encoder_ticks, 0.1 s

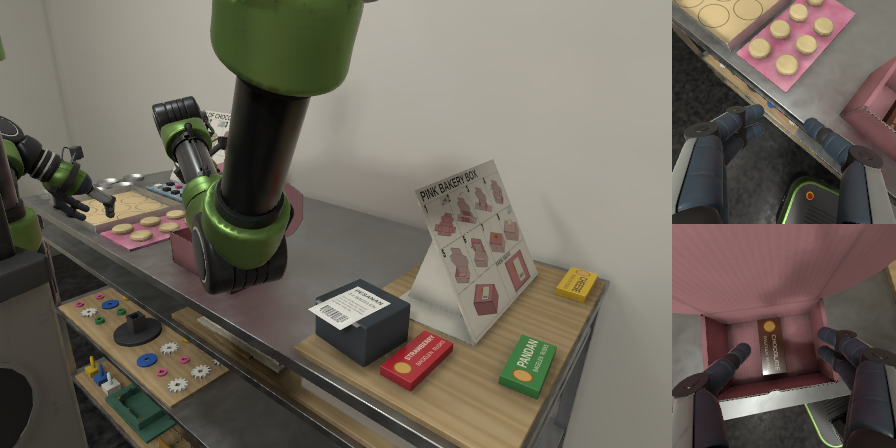R joints -53 27 89 -14 -72 150, 526 217 163, 47 -24 -85, -35 -93 7, 74, tips 0 -46 145, 12 44 146, -12 45 147. L joints 59 -4 124 58 -109 63, 405 483 140, 58 20 -79, 34 -94 1, 44, tips 0 31 145, 12 -30 146, -12 -29 146. Torso joints 627. Base. Camera -202 -368 463, 85 38 -35, 41 -91 2
1441,2351,3066,1893,1231,3760,74,0,-46,145,12,44,146,-12,45,147,2717,2000,3454,2705,809,2760,44,0,31,145,12,-30,146,-12,-29,146,627,0,0,2048

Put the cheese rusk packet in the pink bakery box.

1502,2295,3249,1943,1124,3667,74,0,-46,145,12,45,146,-12,45,147,2717,2001,3453,2703,809,2761,44,0,32,145,12,-30,147,-12,-30,146,628,0,0,2048
